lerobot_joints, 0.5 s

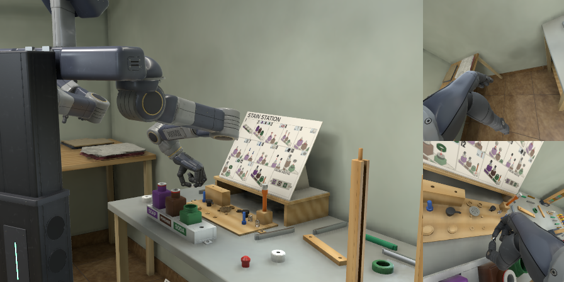R joints 21 73 -102 90 47 -106 137, 479 -144 115, 0 0 -100, 41 -91 0, 2, tips 18 33 106, 18 58 108, 6 44 71, -9 41 63, -22 40 57. L joints 3 80 61 78 -37 -102 -63, 543 458 328, 0 0 -100, -100 0 0, 96, tips 15 12 123, 21 -106 124, 4 -106 125, -13 -107 122, -28 -104 102. Torso joints 640. Base. Camera -936 -930 564, 88 44 -17, 45 -89 0
{"right_j1.pos": 21.4, "right_j2.pos": 72.7, "right_j3.pos": -101.7, "right_j4.pos": 89.8, "right_j5.pos": 47.2, "right_j6.pos": -106.5, "right_j7.pos": 136.8, "right_grip.pos": 2, "right_thumb_x.pos": 17.9, "right_thumb_y.pos": 33.4, "right_thumb_z.pos": 106.3, "right_index_x.pos": 18.3, "right_index_y.pos": 57.8, "right_index_z.pos": 108.3, "right_middle_x.pos": 6.2, "right_middle_y.pos": 43.5, "right_middle_z.pos": 70.5, "right_ring_x.pos": -9.5, "right_ring_y.pos": 41.1, "right_ring_z.pos": 62.8, "right_little_x.pos": -21.7, "right_little_y.pos": 39.7, "right_little_z.pos": 56.8, "left_j1.pos": 3.2, "left_j2.pos": 80.5, "left_j3.pos": 61.0, "left_j4.pos": 78.2, "left_j5.pos": -36.8, "left_j6.pos": -101.9, "left_j7.pos": -62.8, "left_grip.pos": 100, "left_thumb_x.pos": 15.1, "left_thumb_y.pos": 12.0, "left_thumb_z.pos": 123.1, "left_index_x.pos": 21.1, "left_index_y.pos": -105.7, "left_index_z.pos": 124.2, "left_middle_x.pos": 4.0, "left_middle_y.pos": -106.2, "left_middle_z.pos": 125.3, "left_ring_x.pos": -12.5, "left_ring_y.pos": -106.9, "left_ring_z.pos": 121.5, "left_little_x.pos": -28.1, "left_little_y.pos": -104.4, "left_little_z.pos": 102.2, "t1.pos": 640.4, "forward.pos": 0.0, "left.pos": 0.0, "turn_left.pos": 0.0}

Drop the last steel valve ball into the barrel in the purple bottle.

{"right_j1.pos": 9.8, "right_j2.pos": 76.2, "right_j3.pos": -102.0, "right_j4.pos": 95.5, "right_j5.pos": 45.6, "right_j6.pos": -103.1, "right_j7.pos": 127.5, "right_grip.pos": 1, "right_thumb_x.pos": 17.8, "right_thumb_y.pos": 34.4, "right_thumb_z.pos": 105.8, "right_index_x.pos": 18.3, "right_index_y.pos": 56.1, "right_index_z.pos": 107.6, "right_middle_x.pos": 6.1, "right_middle_y.pos": 43.5, "right_middle_z.pos": 71.1, "right_ring_x.pos": -9.5, "right_ring_y.pos": 41.2, "right_ring_z.pos": 62.7, "right_little_x.pos": -21.3, "right_little_y.pos": 39.9, "right_little_z.pos": 57.4, "left_j1.pos": 3.1, "left_j2.pos": 80.5, "left_j3.pos": 61.0, "left_j4.pos": 78.2, "left_j5.pos": -36.8, "left_j6.pos": -101.9, "left_j7.pos": -62.8, "left_grip.pos": 100, "left_thumb_x.pos": 15.1, "left_thumb_y.pos": 12.0, "left_thumb_z.pos": 123.1, "left_index_x.pos": 21.1, "left_index_y.pos": -105.7, "left_index_z.pos": 124.2, "left_middle_x.pos": 4.0, "left_middle_y.pos": -106.2, "left_middle_z.pos": 125.3, "left_ring_x.pos": -12.5, "left_ring_y.pos": -106.9, "left_ring_z.pos": 121.5, "left_little_x.pos": -28.1, "left_little_y.pos": -104.4, "left_little_z.pos": 102.2, "t1.pos": 640.6, "forward.pos": 0.0, "left.pos": -0.2, "turn_left.pos": 0.0}
